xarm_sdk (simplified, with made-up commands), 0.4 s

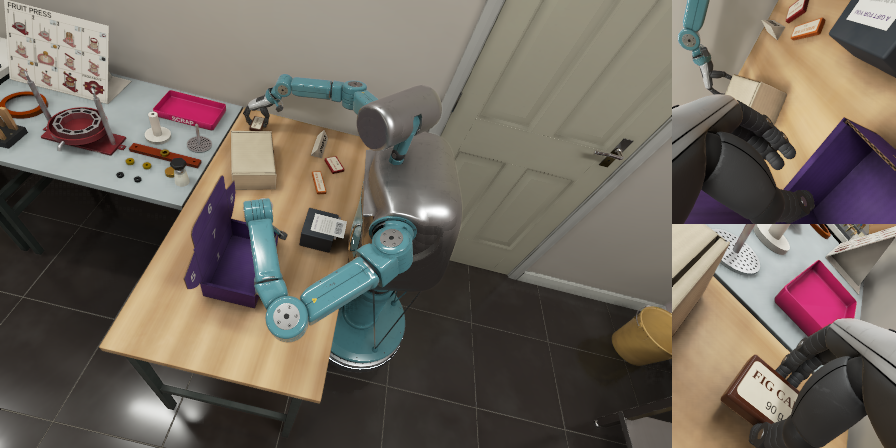R 596 -534 41, 0 1 -100, 100 -3 0, 47, tips 15 14 124, 21 76 125, 4 76 125. L 464 75 135, 26 -3 -97, 9 100 0, 35, tips 15 -22 124, 22 -72 125, 4 -72 125. Base. Camera 312 782 1070, -8 -63 -77, -98 -8 16
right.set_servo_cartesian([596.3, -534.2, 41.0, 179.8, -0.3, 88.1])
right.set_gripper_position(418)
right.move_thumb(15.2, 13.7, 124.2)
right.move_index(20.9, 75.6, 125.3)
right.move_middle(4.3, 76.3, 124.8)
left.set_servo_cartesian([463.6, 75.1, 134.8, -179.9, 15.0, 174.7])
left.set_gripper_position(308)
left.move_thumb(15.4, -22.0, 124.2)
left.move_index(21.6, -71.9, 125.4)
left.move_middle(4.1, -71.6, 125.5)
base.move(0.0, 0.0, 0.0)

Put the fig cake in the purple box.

right.set_servo_cartesian([596.3, -534.3, 48.8, 179.8, -0.3, 88.1])
right.set_gripper_position(289)
right.move_thumb(15.0, 20.4, 124.2)
right.move_index(20.7, 69.9, 124.5)
right.move_middle(4.3, 73.9, 124.2)
left.set_servo_cartesian([463.2, 75.0, 142.0, -179.9, 14.9, 174.7])
left.set_gripper_position(306)
left.move_thumb(15.1, -22.0, 124.9)
left.move_index(22.1, -71.9, 125.6)
left.move_middle(4.2, -71.0, 124.7)
